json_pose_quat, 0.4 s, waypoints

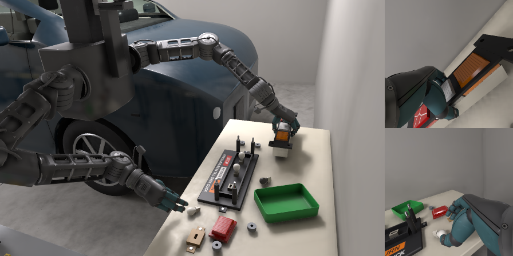R 449 -267 924, 59 44 -68, 71 -69 17, 47, tips 15 16 124, 24 78 125, 6 78 126, -10 40 66. L 707 279 924, 1 26 -96, -100 1 -1, 52, tips 15 -12 125, 24 -79 125, 6 -79 125, -11 -43 56. Base. Camera 770 -866 1517, -36 82 -45, 93 37 -6
{"right": {"position": [0.449, -0.267, 0.924], "rotation": [0.081, -0.832, -0.387, -0.390], "gripper": 0.047, "thumb": [0.015, 0.016, 0.124], "index": [0.024, 0.078, 0.125], "middle": [0.006, 0.078, 0.126], "ring": [-0.010, 0.040, 0.066]}, "left": {"position": [0.707, 0.279, 0.924], "rotation": [0.097, -0.699, 0.703, 0.092], "gripper": 0.052, "thumb": [0.015, -0.012, 0.125], "index": [0.024, -0.079, 0.125], "middle": [0.006, -0.079, 0.125], "ring": [-0.011, -0.043, 0.056]}, "base": [0.000, 0.000, 0.000]}

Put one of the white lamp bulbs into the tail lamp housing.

{"right": {"position": [0.438, -0.281, 0.894], "rotation": [0.080, -0.833, -0.384, -0.391], "ring": [-0.010, 0.040, 0.065]}, "left": {"position": [0.708, 0.279, 0.926], "gripper": 0.038, "thumb": [0.017, -0.041, 0.119], "index": [0.023, -0.065, 0.123], "middle": [0.006, -0.065, 0.121]}}
